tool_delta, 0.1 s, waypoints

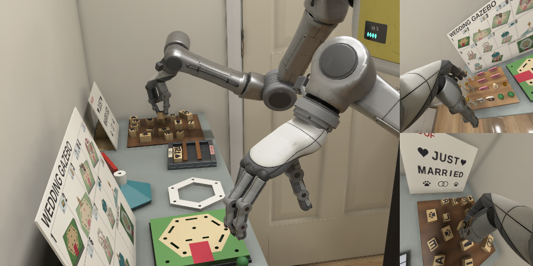R -153 516 1406, 11 99 -11, -76 16 64, 8, tips 16 33 134, 17 69 135, 7 48 72, -11 44 63. L 84 379 574, 0 100 0, 91 0 41, 104, tips 9 10 133, 25 -112 135, 6 -113 135, -11 -113 131. Base. Camera 596, -2 39 92, 100 5 0

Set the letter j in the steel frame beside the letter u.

R519475505517512555492t501511497i502490497m500500497r500501498 L500500500500500500500 B500500500
